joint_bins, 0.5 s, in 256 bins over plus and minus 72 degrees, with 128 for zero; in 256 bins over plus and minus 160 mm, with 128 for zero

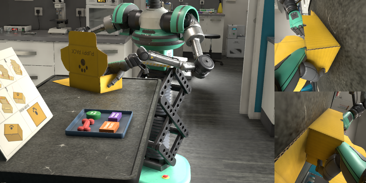R joints 53 58 -68 113 21 -17 -29, 568 -112 47, 91 0 -41, 0 100 1, 0, tips 17 36 108, 19 50 108, 6 45 63, -10 43 56, -22 42 51. L joints 35 38 -34 106 59 -51 -74, 573 102 41, 75 -2 -67, 5 100 2, 6, tips 17 -38 123, 21 -59 124, 4 -60 125, -12 -60 122, -27 -60 109. Torso joints 259. Base. Camera 2000 1317 484, -78 -57 -25, -59 80 2

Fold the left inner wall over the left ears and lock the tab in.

128 128 128 128 128 128 128 1 128 128 128 128 128 128 128 128 128 128 128 128 128 128 128 127 128 128 129 126 131 128 2 127 128 128 128 128 128 128 128 128 128 128 128 128 128 128 128 128 128 128
